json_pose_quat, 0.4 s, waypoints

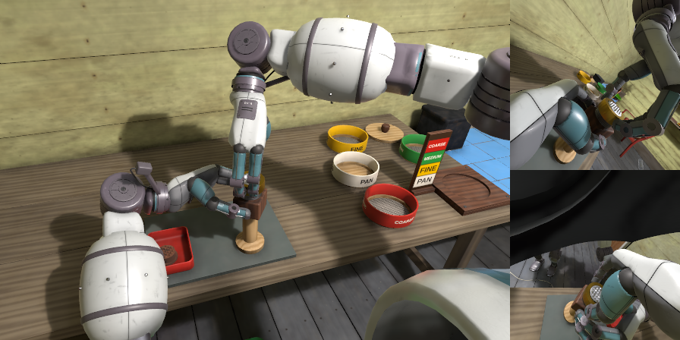R 619 310 198, -1 -2 -100, -98 21 0, 49, tips 21 22 153, 30 91 155, 6 92 154. L 623 320 137, -32 -91 -26, -95 32 1, 52, tips 22 -21 153, 30 -93 154, 6 -94 154. Base. Camera 50 324 622, 82 -3 -58, -2 -100 1
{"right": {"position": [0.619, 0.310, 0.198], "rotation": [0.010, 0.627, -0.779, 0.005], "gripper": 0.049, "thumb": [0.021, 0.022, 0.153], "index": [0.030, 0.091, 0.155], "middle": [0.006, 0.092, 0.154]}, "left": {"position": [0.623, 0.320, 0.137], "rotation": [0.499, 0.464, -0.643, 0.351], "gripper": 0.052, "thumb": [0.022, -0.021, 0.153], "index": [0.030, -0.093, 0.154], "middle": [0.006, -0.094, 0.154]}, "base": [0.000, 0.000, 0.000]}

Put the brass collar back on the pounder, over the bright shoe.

{"right": {"position": [0.618, 0.311, 0.194], "rotation": [-0.005, 0.463, -0.886, 0.001], "gripper": 0.034, "thumb": [0.023, 0.054, 0.145], "index": [0.029, 0.071, 0.150], "middle": [0.006, 0.081, 0.150]}, "left": {"position": [0.623, 0.320, 0.138], "rotation": [0.498, 0.464, -0.643, 0.351], "gripper": 0.037, "thumb": [0.024, -0.053, 0.146], "index": [0.029, -0.072, 0.149], "middle": [0.007, -0.082, 0.151]}}
